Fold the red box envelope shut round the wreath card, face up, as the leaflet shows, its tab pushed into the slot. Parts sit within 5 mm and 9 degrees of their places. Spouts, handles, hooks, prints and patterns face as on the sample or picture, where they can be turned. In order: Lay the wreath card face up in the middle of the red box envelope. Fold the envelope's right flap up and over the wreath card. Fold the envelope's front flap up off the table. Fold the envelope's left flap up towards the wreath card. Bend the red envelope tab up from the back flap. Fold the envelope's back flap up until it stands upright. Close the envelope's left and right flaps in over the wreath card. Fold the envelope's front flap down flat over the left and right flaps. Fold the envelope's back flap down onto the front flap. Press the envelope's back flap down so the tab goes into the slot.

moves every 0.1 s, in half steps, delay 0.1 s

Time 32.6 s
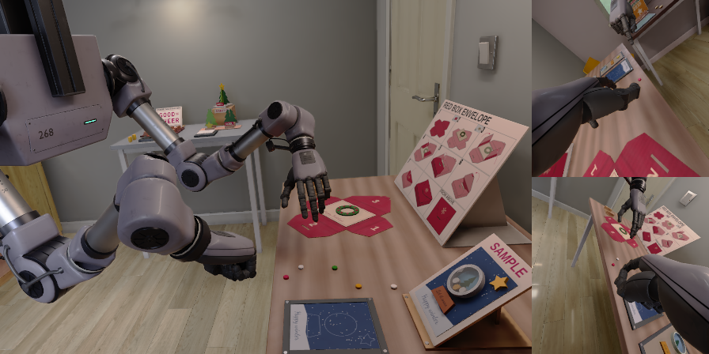C519 R475590376504600505567493574000t533578595i526610621m505540564r489538559l473536555e396579387 L516590451506600493498507600032t567408582i529364604m505358613r482379615l462407604e443574494

Lt492496500i500500501m500509507r499493494l498491494
Lt495507509i499511510m500550522r502521513l502507506
Lt490514515i498518515m500593497r507574511l509541513
Lt482520515i498522515m500593457r508599474l515574491
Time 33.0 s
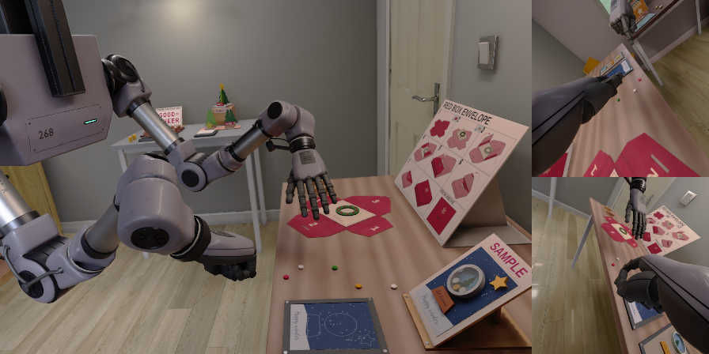C519 R475590376504600505567493574000t533578595i526610621m505540564r489538559l473536555e396579387 L516590451506600493498507600019t556400579i529363604m505367618r481365606l457386593e443574494

Lt480515511m500559442r506576442l514569459
Lt486508503i499510505
Lt494506503i499507503m500502486
Lt497504502m500500493r500499493
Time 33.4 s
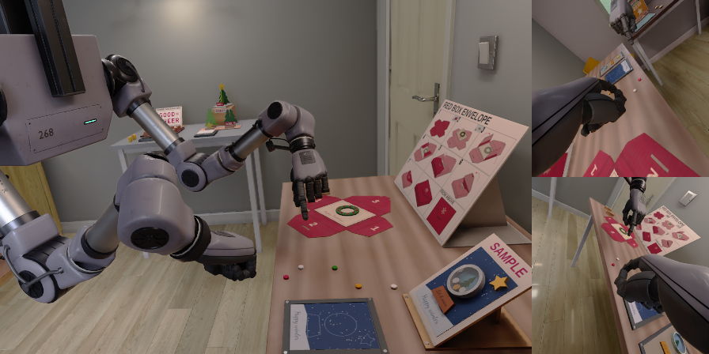C519 R475590376504600505567493574000t533578595i526610621m505540564r489538559l473536555e396579387 L516590451506600493498507600000t536418594i527385619m505461572r489464566l473464565e443574494

Lt498503501m500499495l500499495 B501500501
Lt499501501m500499496 B505503509
Lt500500499 B514508523
B525514540
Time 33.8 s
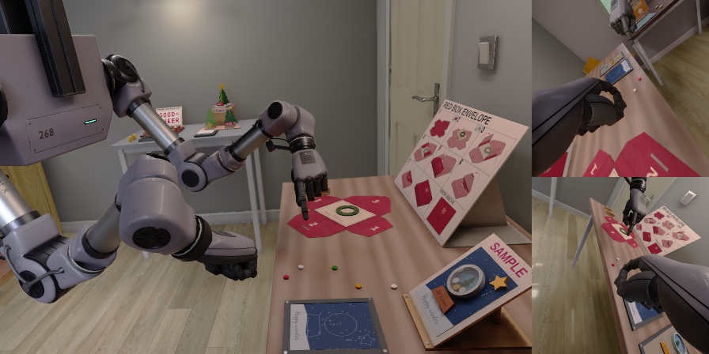C519 R476590377504600505567493574000t533578595i526610621m505540564r489538559l473536555e397579388 L516590452506600493497507600000t533422595i526390621m505460565r489463559l473464555e444574494

Lt500500499 B534518554
B539522564
B543525570
B543525570
